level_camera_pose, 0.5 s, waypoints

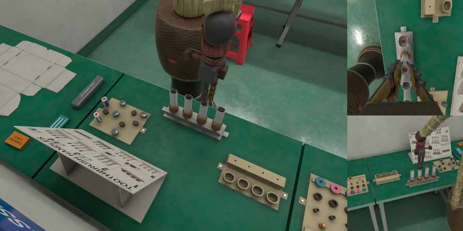R 107 596 467, 0 100 0, -47 0 -88, 19. Base. Camera 787, -1 84 55, 100 2 0
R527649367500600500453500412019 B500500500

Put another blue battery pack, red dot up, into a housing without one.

R527652367500600500453500412009
